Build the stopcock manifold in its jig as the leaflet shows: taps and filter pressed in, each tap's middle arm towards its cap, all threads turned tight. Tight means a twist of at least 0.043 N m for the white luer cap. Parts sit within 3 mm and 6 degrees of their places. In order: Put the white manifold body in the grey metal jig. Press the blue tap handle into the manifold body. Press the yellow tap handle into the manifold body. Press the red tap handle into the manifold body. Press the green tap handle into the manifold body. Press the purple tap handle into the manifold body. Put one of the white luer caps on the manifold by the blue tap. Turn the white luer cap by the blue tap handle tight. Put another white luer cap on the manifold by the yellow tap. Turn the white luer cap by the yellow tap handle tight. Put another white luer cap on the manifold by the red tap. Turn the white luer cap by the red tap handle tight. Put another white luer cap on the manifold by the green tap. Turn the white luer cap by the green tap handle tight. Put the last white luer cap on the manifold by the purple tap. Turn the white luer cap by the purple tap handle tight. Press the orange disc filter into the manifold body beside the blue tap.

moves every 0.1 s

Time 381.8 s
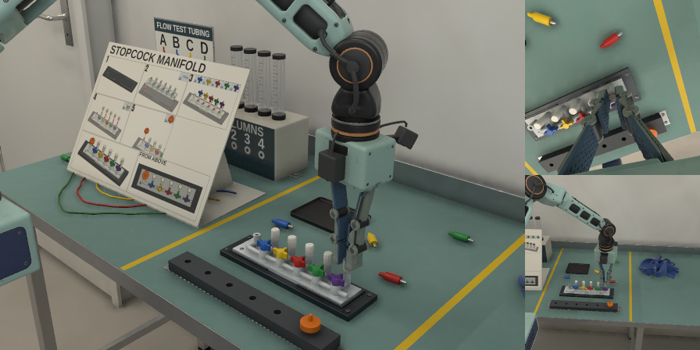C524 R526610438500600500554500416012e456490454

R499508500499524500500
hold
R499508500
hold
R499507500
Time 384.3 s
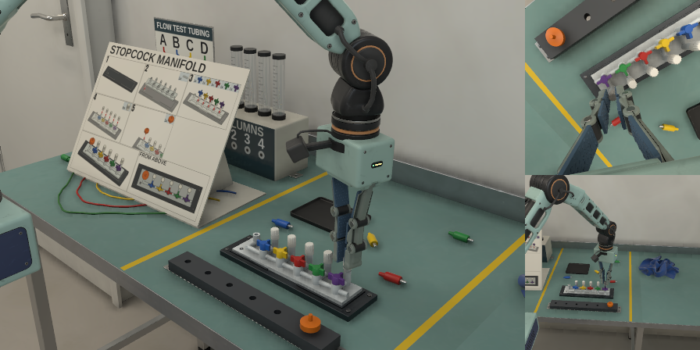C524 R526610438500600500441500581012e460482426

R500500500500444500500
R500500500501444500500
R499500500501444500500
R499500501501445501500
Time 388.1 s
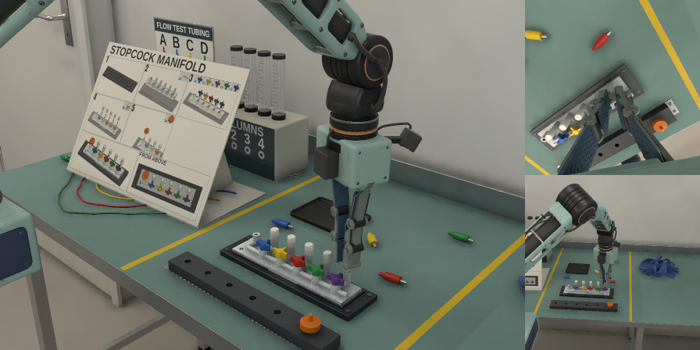C524 R525610437501600501542500409012e464489397

hold
hold
R498504499
R498507499
hold
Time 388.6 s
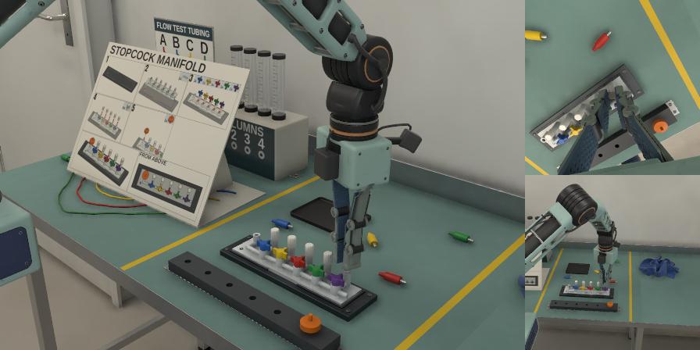C524 R525610437501600500542500409012e465489397

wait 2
R497502499
R498499499
R500498498
R503499498
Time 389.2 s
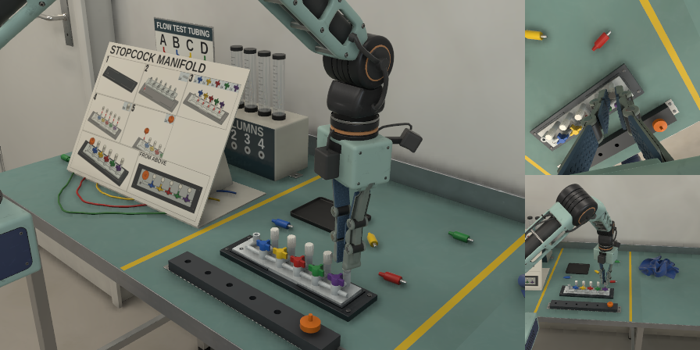C524 R525610437500600501542500409012e465489397

hold
R503500499
hold
hold
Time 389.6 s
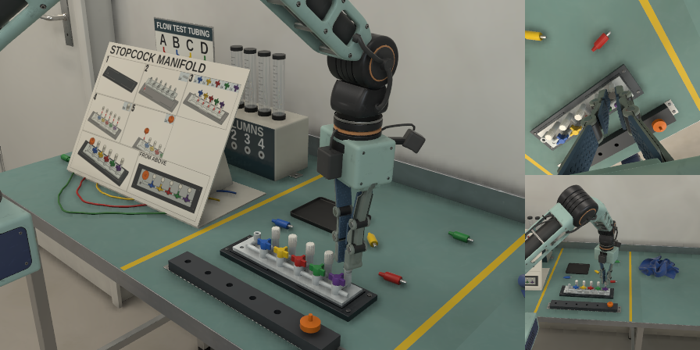C524 R526610437499600500542501409012e465490397

R502503499
R502506499
R502506499
hold
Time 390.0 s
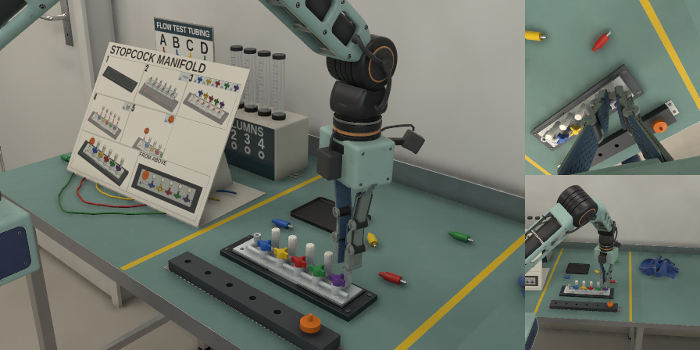C524 R526610437500600500542500409012e466490398

hold
R502502499
R501499499
R499498500
R497498502
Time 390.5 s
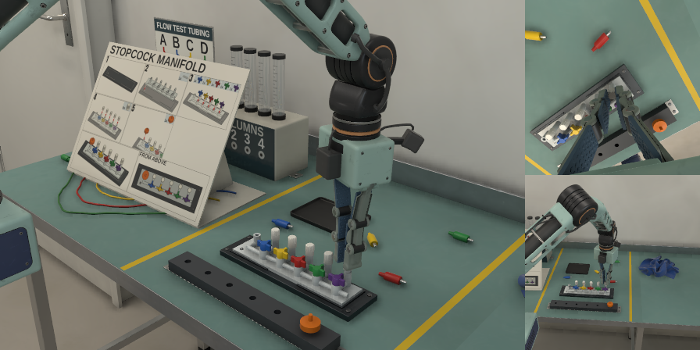C524 R526610437500600500542500409012e465490398

R497499503
R498500502
hold
hold
R498504501
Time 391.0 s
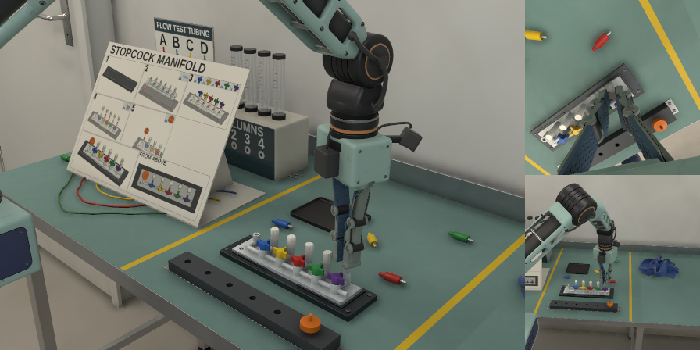C524 R525610437501600500542499409012e465489398

R498507502
R498506502
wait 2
R498502502
R498499501
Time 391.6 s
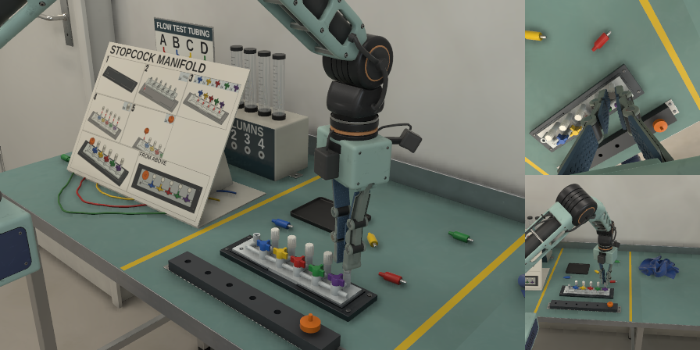C524 R525610437501600500542499409012e465489398

R499498499
R500499497
R500500497
R500500497
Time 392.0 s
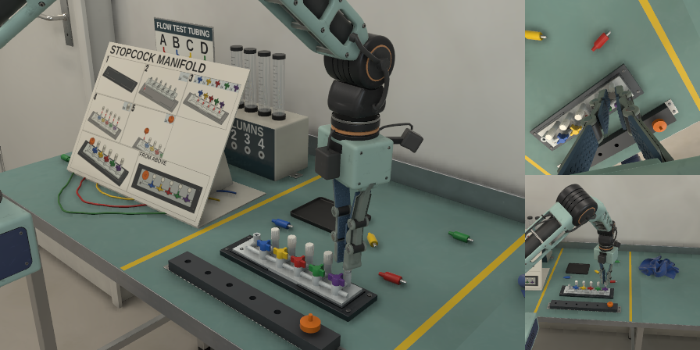C524 R526610437500600501542500409012e465489397

hold
hold
R500503498
R500506498
R499506498
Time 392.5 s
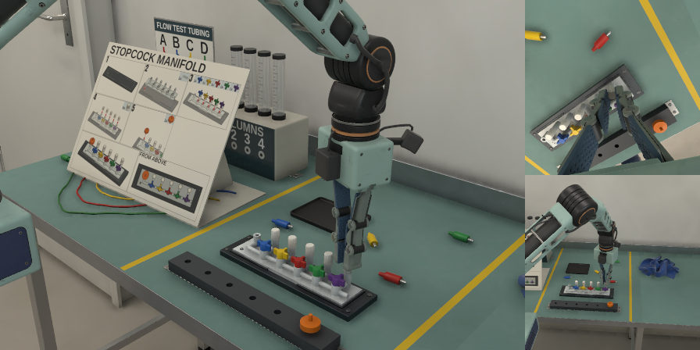C524 R526610437500600501542500409012e465490397

hold
hold
R499502498
R500499498
R500498501
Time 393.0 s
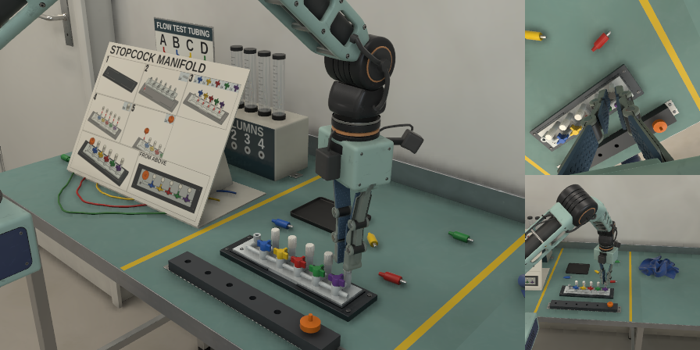C524 R526610437500600501542500409012e465490397

R500499504
R500499504
hold
hold
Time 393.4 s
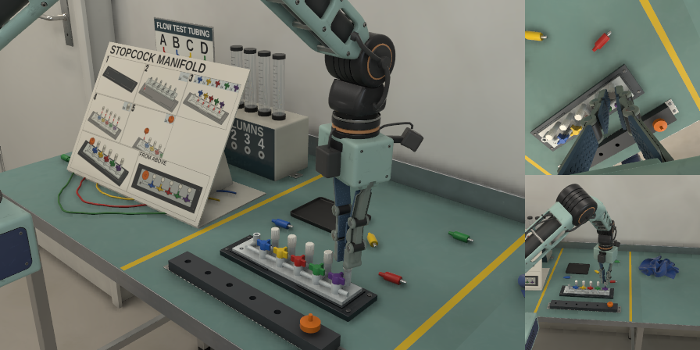C524 R526610438500600499542500409012e465490398

R500503502
R500507502
hold
hold
hold
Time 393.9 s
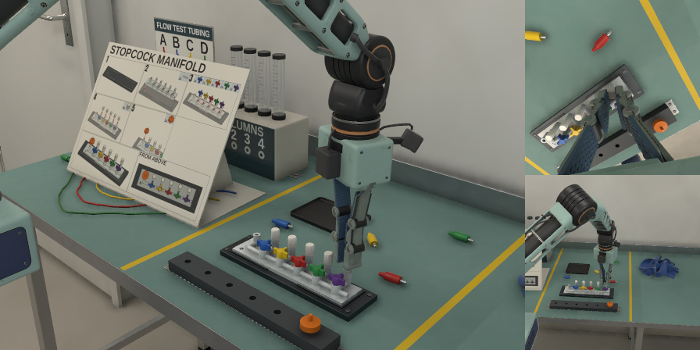C524 R526610438500600499542499409012e465490399

R499505501
R499504499
hold
hold
hold
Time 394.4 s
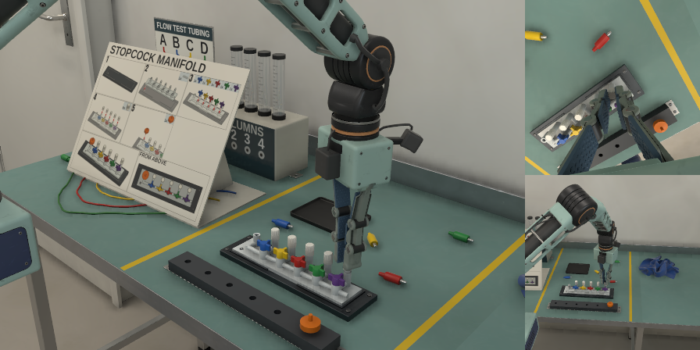C524 R526610437500600500542500409012e465490398

R499504500500516501500
R499505500500533501500e500498508
R499505500499544500500e499496512
R499505500499551500500
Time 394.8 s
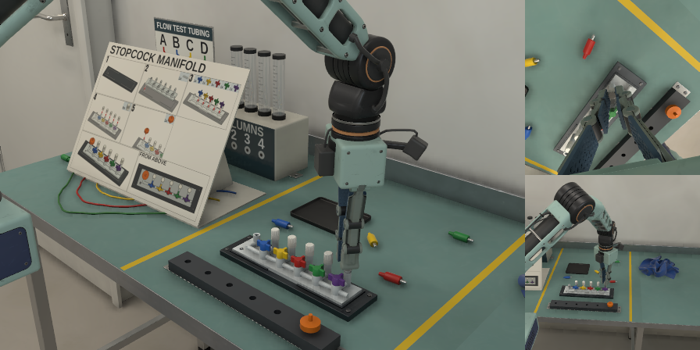C524 R526610438500600500503500400012e465488401

R499505500500555501500
R499505500500555501500
R499505500499556501500
R499505500499555501500
